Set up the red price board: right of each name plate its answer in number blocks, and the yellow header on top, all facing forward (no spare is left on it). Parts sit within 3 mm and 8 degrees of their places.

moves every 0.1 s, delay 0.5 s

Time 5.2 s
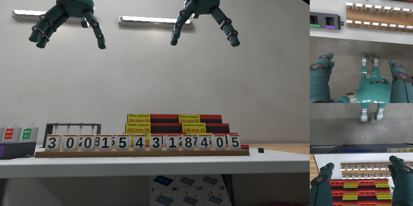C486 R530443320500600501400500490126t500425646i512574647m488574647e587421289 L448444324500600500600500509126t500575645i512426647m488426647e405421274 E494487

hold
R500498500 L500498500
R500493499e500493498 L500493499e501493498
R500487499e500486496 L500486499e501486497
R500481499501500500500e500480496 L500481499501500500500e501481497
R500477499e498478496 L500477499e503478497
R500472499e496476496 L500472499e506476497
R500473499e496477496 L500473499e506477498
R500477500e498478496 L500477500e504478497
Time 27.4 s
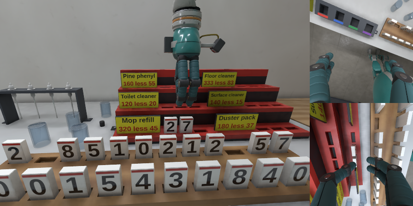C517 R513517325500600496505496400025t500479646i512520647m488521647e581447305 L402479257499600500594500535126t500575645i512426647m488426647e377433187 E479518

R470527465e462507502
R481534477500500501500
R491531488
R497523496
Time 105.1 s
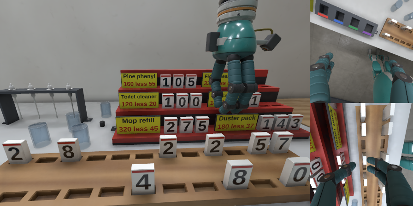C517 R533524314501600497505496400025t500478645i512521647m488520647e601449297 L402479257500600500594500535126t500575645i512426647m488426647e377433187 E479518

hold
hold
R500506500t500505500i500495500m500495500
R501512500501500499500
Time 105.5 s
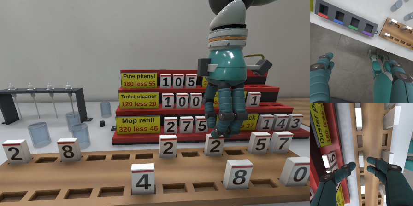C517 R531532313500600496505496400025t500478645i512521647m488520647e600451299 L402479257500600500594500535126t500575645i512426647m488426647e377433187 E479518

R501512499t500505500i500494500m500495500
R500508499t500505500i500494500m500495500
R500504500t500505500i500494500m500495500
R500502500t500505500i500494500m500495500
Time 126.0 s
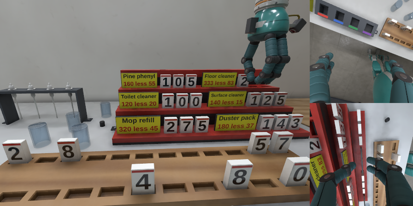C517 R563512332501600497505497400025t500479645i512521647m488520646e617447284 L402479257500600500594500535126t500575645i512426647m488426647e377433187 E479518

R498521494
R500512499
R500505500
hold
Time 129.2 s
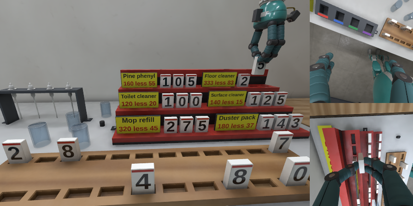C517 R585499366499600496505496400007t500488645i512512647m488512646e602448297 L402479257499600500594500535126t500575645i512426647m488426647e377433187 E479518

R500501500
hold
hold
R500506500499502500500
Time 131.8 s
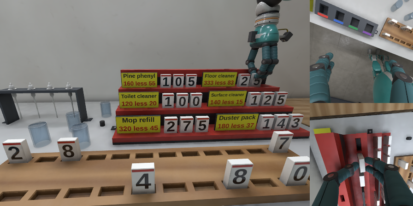C517 R587510368500600495502495400016t500484645i512516647m488517646e602452297 L402479257500600500594500535126t500575645i512426647m488426647e377433187 E479518

R476513440
R476514439499499500500
R476515439
R476515440499499501500
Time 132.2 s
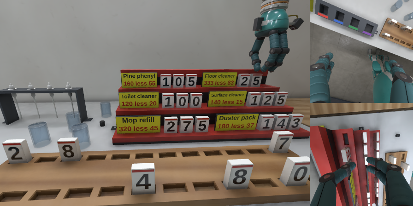C517 R581505353500600496502496400025t500478645i512520647m488521646e614448287 L402479257500600500594500535126t500575645i512426647m488426647e377433187 E479518

R477518441
R477522442499499501500
R481528451
R486533464e497502505
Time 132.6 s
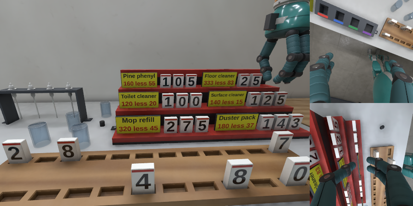C517 R570510327501600496504496400025t500478645i512520647m488521647e623446276 L402479257500600500594500535126t500575645i512426647m488426647e377433187 E479518

R491533478
R496526491
R500518497500500500500
R500508499
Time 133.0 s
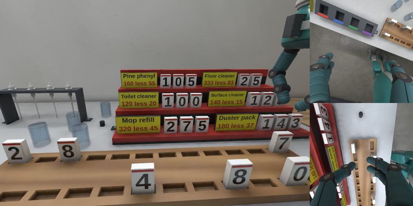C517 R560519302500600497505496400025t500478645i512520647m488521647e626447272 L402479257500600500594500535126t500575645i512426647m488426647e377433187 E479518

hold
hold
R500501501i500498500m500499500
R500507500t500505500i500494500m500495500
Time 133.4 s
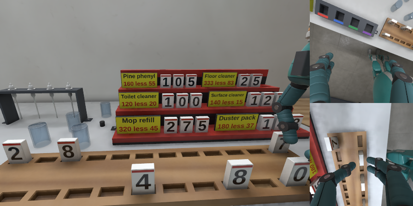C517 R557532294500600496505496400025t500478645i512520647m488521647e624449275 L402479257500600500594500535126t500575645i512426647m488426647e377433187 E479518

R501512499501499500500
R501511499t500505500i500494500m500495500
R500508500t500505500i500494499m500495500
R500505500t500505500i500494499m500495500
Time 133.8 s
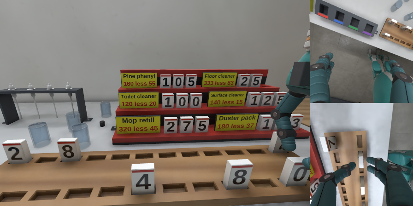C517 R557533294500600496505496400025t500478645i512520647m488520647e624449276 L402479257500600500594500535126t500575645i512426647m488426647e377433187 E479518

Rt500505500i500494500m500495500
Rt500499500i500499500m500495500
R500497500t500504498i500497498m500497498
R500487501t500510496i500493497m500494497
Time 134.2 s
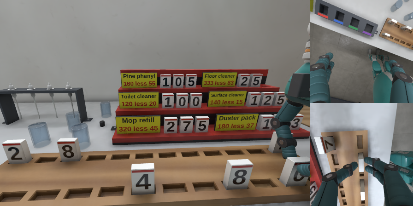C517 R557537294500600497506497400012t500484645i512513647m488515647e623450277 L402479257500600500594500535126t500575645i512426647m488426647e377433187 E479518

R501475503t500515494i500490496m500492496
R507464514
R514458528m500491497
R521461541
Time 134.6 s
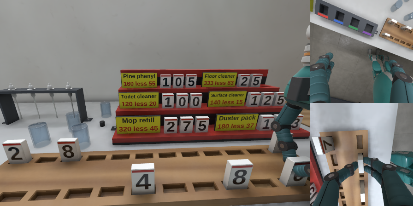C517 R557537294500600497506497400009t500485646i512511647m488511647e623450277 L402479257500600500594500535126t500575645i512426647m488426647e377433187 E479518

R526468550
R528475554
R528479555500500499500
R529481556
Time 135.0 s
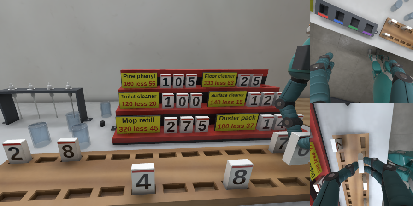C517 R560523300500600497506497400007t500487645i512511647m488512646e626447271 L402479257500600500594500535126t500575645i512426647m488426647e377433187 E479518

R529482556500501499500e485498519
R529482556
R529481556
R527483552
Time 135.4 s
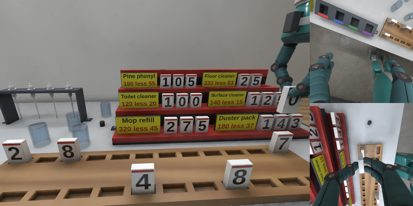C517 R572511322500600497506497400007t500487645i512511647m488512647e625446272 L402479257500600500594500535126t500575645i512426647m488426647e377433187 E479518

R525484548
R522491544
R520500539
R516509530
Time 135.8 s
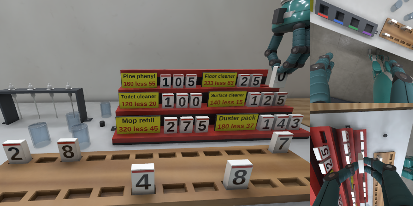C517 R585502346499600496505496400007t500487645i512511647m488512647e618446282 L402479257499600500594500535126t500575645i512426647m488426647e377433187 E479518

R509517516
R503517505
R501510501
hold
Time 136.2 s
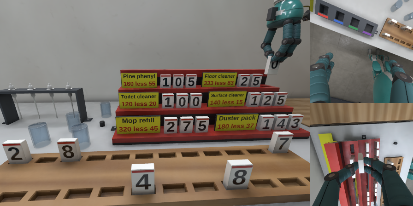C517 R595498365499600496505496400007t500487645i512511647m488512647e605449295 L402479257499600500594500535126t500575645i512426647m488426647e377433187 E479518

hold
R499501500
hold
hold
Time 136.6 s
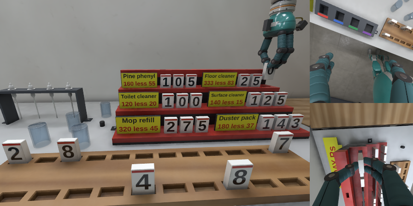C517 R597503370500600496505496400007t500487645i512511647m488512647e602452298 L402479257499600500594500535126t500575645i512426647m488426647e377433187 E479518

R500505499500501500500
R500511499500502501500
R501512499500502501500
R501510500
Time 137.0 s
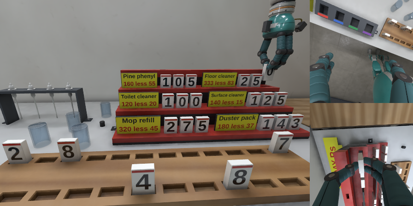C517 R597504370500600496505496400007t500487645i512511647m488512647e602452298 L402479257500600500594500535126t500575645i512426647m488426647e377433187 E479518

R500509500
R500508500
R500507500
R500507500
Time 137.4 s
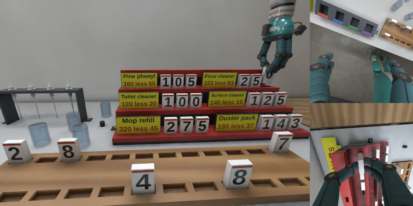C517 R597507369499600496503496400007t500487645i512511647m488512647e603453297 L402479257500600500594500535126t500575645i512426647m488426647e377433187 E479518

hold
R500502500t500512495i500489495m500490496
hold
hold
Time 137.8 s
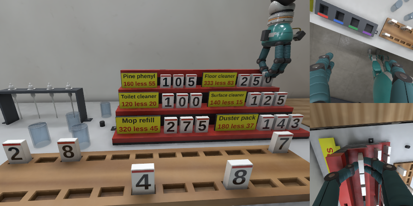C517 R597511369499600496503496400007t500487645i512511647m488512647e603454297 L402479257500600500594500535126t500575645i512426647m488426647e377433187 E479518

R500502501t500509496i500492497m500492497
Rt500503499i500497499m500497499
R500502500t500499500i500501500m500501500
Rt500498500i500502500m500502500
R500498500t500496500i500503500m500503500
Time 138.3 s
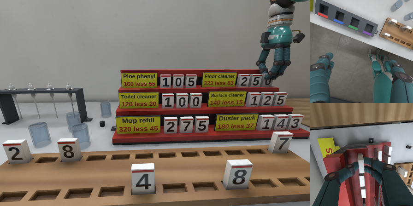C517 R597512369499600497503497400007t500488645i512511646m488512647e604455297 L402479257500600500594500535126t500575645i512426647m488426647e377433187 E479518

R500492499t500495500i500503500m500504500
R500479499t500491500i500507499m500506499
R500469496t500494500
R500470490t500497500i500504500m500503500
R501478485
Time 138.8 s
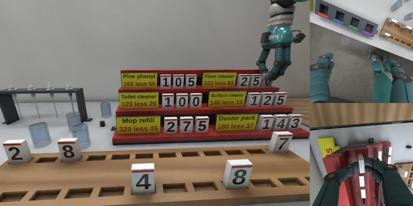C517 R597512369499600497503497400010t500487645i512514647m488514647e604455297 L402479257500600500594500535126t500575645i512426647m488426647e377433188 E479518

R501488489e508490492
R500496496
hold
hold
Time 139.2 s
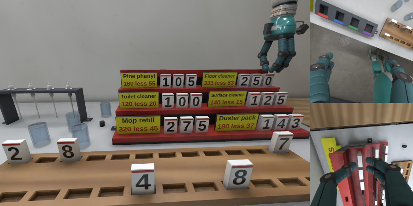C517 R597502368499600497503497400024t500478645i512520646m488520646e605450295 L402479257500600500594500535126t500575645i512426647m488426647e377433187 E479518

hold
hold
R494500501t500492500i500508500m500509500 L500496508500504500500t500492500i500509500m500509500
R487500502t500483500i500517500m500517500 L500493517500509500500t500488500i500512500m500512500
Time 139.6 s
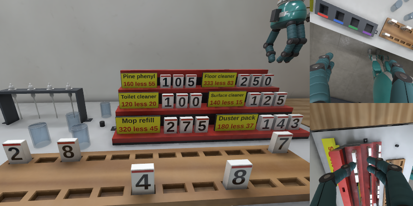C517 R598498364499600497503497400025t500478645i512521647m488520647e607448292 L402479257500600500594500535126t500575645i512426647m488426647e377433187 E479518

R478500505500499500500t500476500i500524500m500524500 L500491524500518501500t500489500i500511500m500511500
R470500506t500474500i500526500m500526500 L500489527500527502500t500491500i500511500m500511500
R463500507501499500500 L500488528500532502500t500493500i500511500m500511500
R459500507501498500500 L500488528500534501500t500494500i500511500m500511500
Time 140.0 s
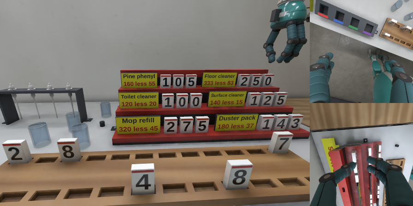C517 R597498364499600496503496400028t500477645i512522647m488522647e607448293 L402479258500600500595500532126t500573646i512429647m488429647e377432189 E479518

R457500507i500504499m500504499 L500488528500535501500t500494500i500511500m500511500e509492524
R458500507500498500500 L500488528500535502500t500494500i500511500m500511500
R461501507 L500487529501534502500t500493500i500511500m500511500
R465501507501499500500 L500489528501532501500t500492500i500511500m500511500
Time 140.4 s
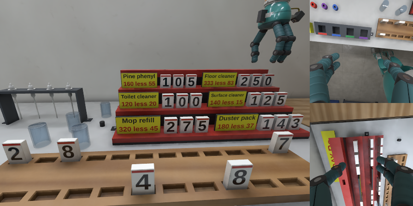C517 R585498366499600497504497400085t500448646i512550647m488550647e602448296 L402474269498600500600502497098t500559646i512444647m488444647e379429199 E479518

R470500506501499500500 L500490524501529501500t500491500i500512500m500512500
R476500504 L500491521501524501500t500491500i500512500m500512500
R482500502500499500500 L500492519501517501500t500491500i500512500m500512500
R487500502 L500493516501510500500t500490500i500506500m500506500
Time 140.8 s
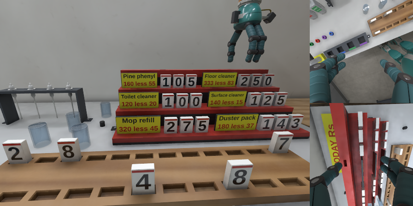C517 R567498369500600497507497400092t500445646i512554646m488554647e592448302 L402469282497600502585504447077t500552646i512457647m488457647e384427211 E479518

R493500502 L500496510500504500500t500489500i500506500m500506500
Lt500488500
Lt500497499i500503499m500503499
Lt500490497i500509498m500509498
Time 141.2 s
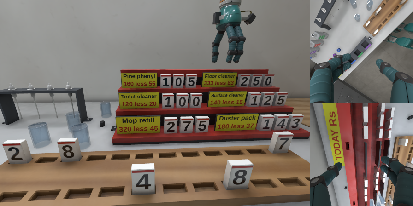C517 R556498372500600498508498400092t500445646i512554646m488554647e585448305 L403465292497600504561505421052t500541646i512471647m488471647e387427219 E479518

Lt500497499i500502499m500502499
Lt500490498i500506499m500506499 B504496499
Lt500499501i500496501m500496501 B511489497
B519482496
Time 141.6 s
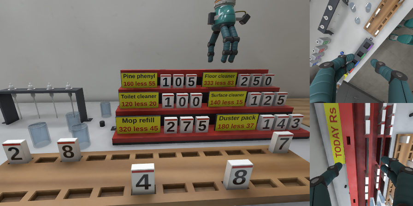C517 R554498372500600498508498400092t500445646i512554646m488554647e583449305 L403464294497600504558505419035t500529646i512477647m488477647e388427222 E479518

Li500496501m500496501 B525475495
B530470493
B532468492
B533468492
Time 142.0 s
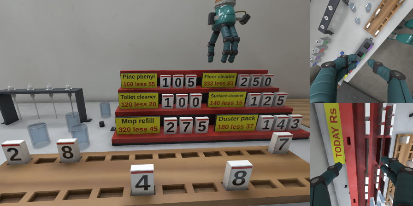C517 R554497372500600498508498400092t500445646i512554646m488554647e583449306 L402464294497600505558505419023t500522644i512482646m488482646e389427223 E479518

B532469493
B529472494
B523477495
B516483496
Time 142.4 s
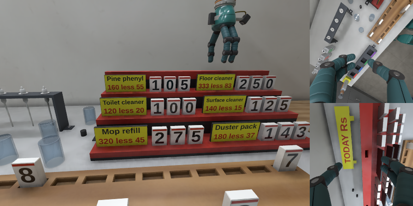C517 R554498372500600498508498400092t500445646i512554646m488554647e583448305 L403464294497600504558505419028t500524645i512478647m488478647e388427222 E479518

B509491497
hold
hold
hold
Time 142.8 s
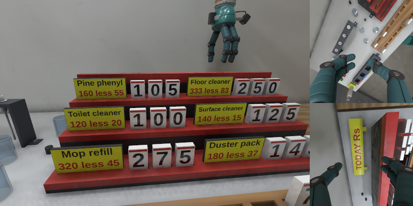C517 R554498372500600498508498400092t500445646i512554646m488554647e583448305 L403464294497600504558505419028t500524645i512478647m488478647e388426221 E479518

hold
hold
hold
hold
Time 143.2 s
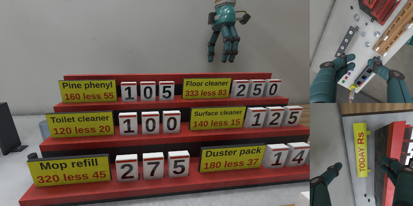C517 R554498372500600498508498400092t500445646i512554646m488554647e583449305 L403464294497600504558505419028t500524645i512478647m488478647e388427222 E479518

hold
R500510500
R500522500
R501537500
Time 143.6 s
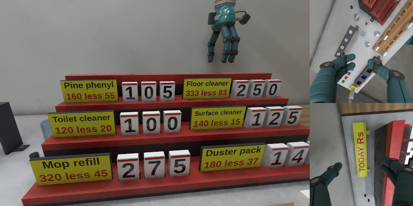C517 R554498372500600498508498400092t500445646i512554646m488554647e583449305 L403464294497600504558505419028t500524645i512478647m488478647e388427222 E479518

R501547500
R500554499
R500554499
R500549500
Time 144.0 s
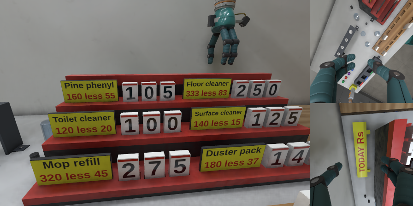C517 R554502372500600498508498400092t500445646i512554646m488554647e584450306 L403464294497600504558505419028t500524645i512478647m488478647e388427222 E479518

R501540500
R500529500
R500520499
R500511500
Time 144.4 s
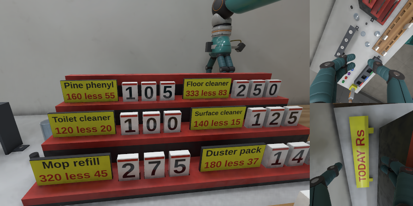C517 R554524372500600498508498400092t500445646i512554646m488554647e586460307 L403464294497600504558505419028t500524645i512478647m488478647e388427222 E479518

hold
R500501500
hold
hold
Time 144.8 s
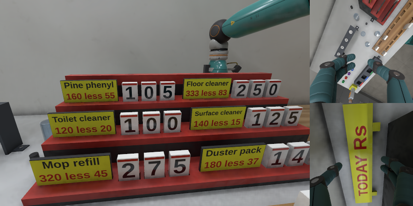C517 R554538372500600498508498400092t500445646i512554646m488554646e586466307 L403464294497600504558505419028t500524645i512478647m488478647e388427222 E479518

hold
R500507500t500504500i500498500m500499500
R500515500t500508500i500495500m500496500
R500517499501499500500t500504500i500496500
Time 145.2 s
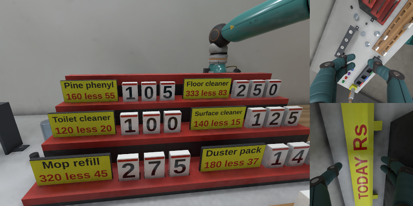C517 R554539372500600498508498400092t500445646i512554646m488554646e586467307 L403464294497600504558505419028t500524645i512478647m488478647e388427222 E479518

R500514499t500502500
R501509499t500506500i500494500m500494500
Rt500498500i500498500m500498500
Rt500503500i500495500m500494500
Rt500497500i500502500m500501500
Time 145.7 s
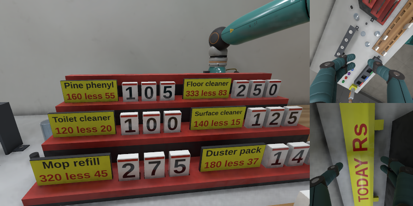C517 R554544372500600498508498400084t500450646i512551646m488552646e586469307 L403464294497600504558505419028t500524645i512478647m488478647e388427222 E479518

hold
hold
R499500501t500505500i500495500m500495500
R499500501499501501500
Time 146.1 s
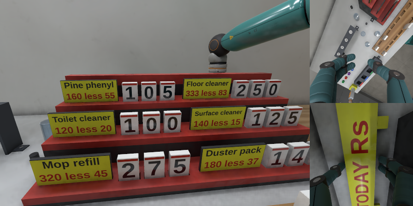C517 R554547372500600499509499400077t500452646i512546646m488546646e586470307 L403464294497600504558505419028t500524645i512478647m488478647e388427222 E479518

Ri500494500m500495500
R501500500t500503500i500495500m500495500
R500500500i500495500m500495500
Rt500504500i500495500m500495500
Rt500501500i500499500m500499500
Rt500510499i500493500m500493500
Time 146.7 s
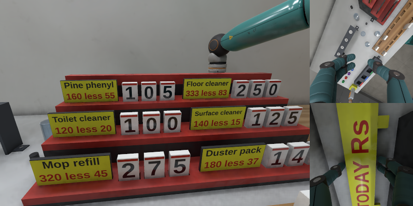C517 R554547372499600498508498400072t500455646i512544646m488544646e585471308 L403464294497600504558505419028t500524645i512478647m488478647e388427222 E479518

Rt500520497i500486498m500486498
Rt500526495i500481497m500481497
hold
R501498500t500526494i500479496m500479496
R501490500
R500479500
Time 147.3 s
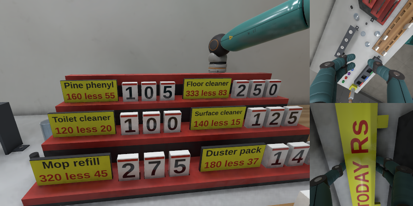C517 R554547372499600498508498400064t500458645i512539646m488540647e585471308 L403464294497600504558505419028t500524645i512478647m488478647e388427222 E479518

R499466500
R499455500
R498448500
R495447499501500500500e500473497
R493447498503499500500e502472495
R491447496506497501500
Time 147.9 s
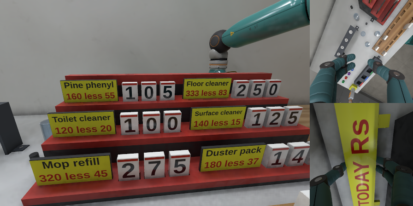C517 R554540372499600498508498400064t500458645i512539646m488540646e586466307 L403464294497600504558505419028t500524645i512478647m488478647e388427222 E479518

R486449493511496501500
R478454489515495502500
R467466484518494503500
R458480480519493504500
